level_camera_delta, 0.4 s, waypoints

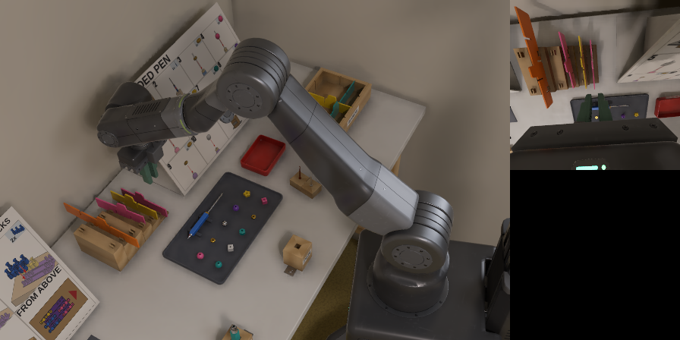R -312 1158 982, 0 100 0, 51 0 86, 11. Base. Camera 2069, -5 76 65, 100 6 0

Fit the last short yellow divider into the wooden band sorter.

R434516506500500501500 B500500500
